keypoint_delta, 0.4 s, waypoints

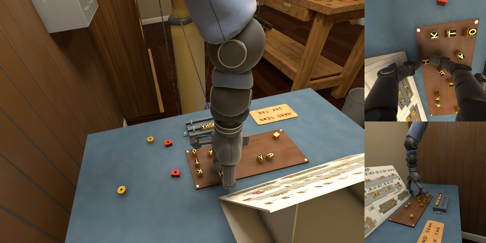R 70 490 308, 0 100 1, -2 -1 100, 73, tips 0 -22 177, 15 21 178, -15 125 156. Base. Camera 528, -7 68 73, 100 10 0

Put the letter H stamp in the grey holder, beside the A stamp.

R500500500500500508500501490t500506500i500494500m500501499 B500500500
